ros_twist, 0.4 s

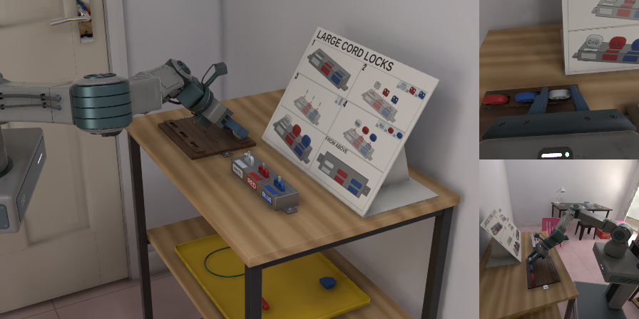R 641 174 885, 67 27 -69, 37 -93 0, 43. Camera 521 -1349 1559, 7 89 -44, 100 -8 -1

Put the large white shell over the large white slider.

twist: {linear: {x: 0.001, y: -0.017, z: 0.103}, angular: {x: 0.00, y: 0.00, z: 0.00}}
gripper: {position: 0.033}
